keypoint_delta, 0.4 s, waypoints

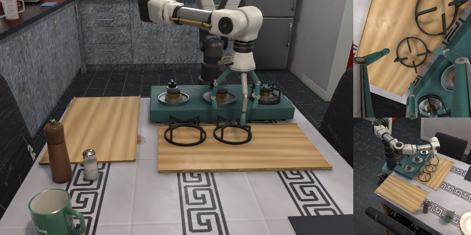R 202 455 986, 0 100 1, -4 -1 100, 143, tips 0 -78 199, 67 39 199, -67 39 199. Base. Camera 549, 0 44 90, 100 -1 0

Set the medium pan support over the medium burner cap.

R491578494499498494499501503t500500500i500500500m500501500 B500500500
